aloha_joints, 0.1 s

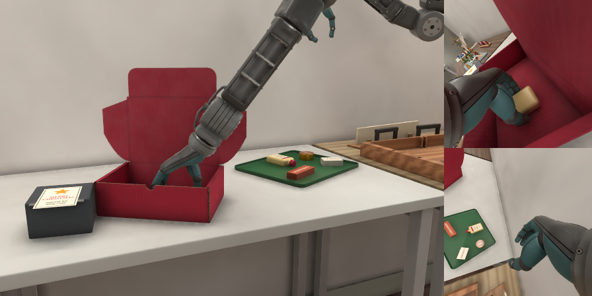R joints 6 13 -36 129 7 -105 21, 359 -61 1212, -24 -9 -97, 91 33 -26, 40, tips 15 19 124, 21 74 125, 4 75 125, -12 75 122. L joints 14 34 -33 15 -19 9 87, 357 622 821, 0 -1 -100, -86 -51 0, 59, tips 15 -10 125, 21 -84 126, 4 -84 125, -13 -84 122. Torso joints 690. Base. Camera -302 1226 1145, 64 -73 -22, -76 -66 -1
[0.245, 0.599, -0.578, 0.268, -0.339, 0.153, 1.519, 0.61, 0.015, -0.010, 0.125, 0.021, -0.084, 0.126, 0.004, -0.084, 0.125, -0.013, -0.084, 0.122, 0.098, 0.222, -0.624, 2.259, 0.126, -1.832, 0.370, 0.42, 0.015, 0.019, 0.124, 0.021, 0.074, 0.125, 0.004, 0.075, 0.125, -0.012, 0.075, 0.122, 0.690, 0.000, 0.000, 0.000]

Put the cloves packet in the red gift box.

[0.131, 0.732, -0.702, 0.557, -0.397, 0.015, 1.776, 0.56, 0.015, -0.013, 0.125, 0.021, -0.079, 0.126, 0.004, -0.079, 0.125, -0.013, -0.079, 0.122, 0.099, 0.223, -0.623, 2.258, 0.127, -1.832, 0.369, 0.42, 0.015, 0.018, 0.124, 0.021, 0.074, 0.125, 0.004, 0.075, 0.125, -0.012, 0.075, 0.122, 0.691, 0.000, 0.000, 0.000]
